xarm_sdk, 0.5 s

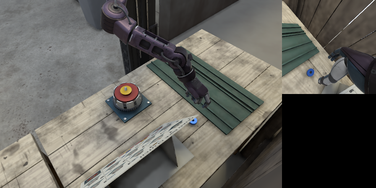R 598 -258 166, 0 0 -100, 98 21 0, 64, tips 13 1 104, 17 78 105, 3 78 105, -8 33 55, -18 32 50. Base. Camera 842 -694 792, -51 36 -78, 63 78 -5
arm.set_servo_cartesian([597.8, -258.1, 165.8, -179.9, -0.1, 102.0])
arm.set_gripper_position(677)
arm.move_thumb(13.0, 0.9, 104.3)
arm.move_index(17.5, 77.8, 104.9)
arm.move_middle(3.3, 77.6, 105.3)
arm.move_ring(-8.4, 33.4, 55.3)
arm.move_little(-18.0, 32.5, 49.8)
base.move(0.0, 0.0, 0.0)

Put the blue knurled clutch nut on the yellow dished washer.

arm.set_servo_cartesian([610.6, -251.0, 59.3, -180.0, -0.1, 90.1])
arm.set_gripper_position(679)
arm.move_thumb(12.8, 0.9, 104.2)
arm.move_index(17.5, 77.7, 104.9)
arm.move_middle(3.8, 78.3, 106.0)
arm.move_ring(-8.4, 33.4, 55.5)
arm.move_little(-17.7, 32.5, 49.8)
base.move(0.1, 0.1, 0.0)
